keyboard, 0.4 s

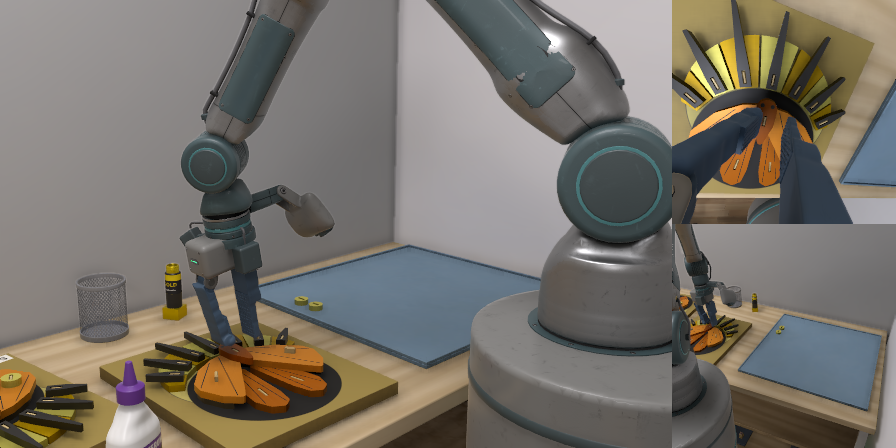R -126 398 1011, 12 99 10, 74 -16 65, 28. Base. Camera 472, 0 24 97, 100 0 0

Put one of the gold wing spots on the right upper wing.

> d20 r2 w79 e11
